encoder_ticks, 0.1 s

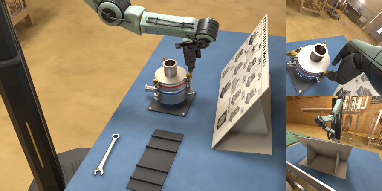R joints 39 41 47 34 -110 -113, 561 -264 205, -6 6 -100, 16 99 5, 12, tips 20 35 148, 20 78 150, 8 53 89, -13 48 80. Torso joints 840. Base. Camera 57 -1491 1110, 19 76 -62, 95 -31 -9
2494,2518,2581,2439,797,760,12,20,35,148,20,78,150,8,53,89,-13,48,80,840,0,0,2048

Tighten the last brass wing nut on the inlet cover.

2485,2552,2503,2411,808,700,12,20,35,149,20,78,150,8,53,89,-13,48,79,840,0,0,2048
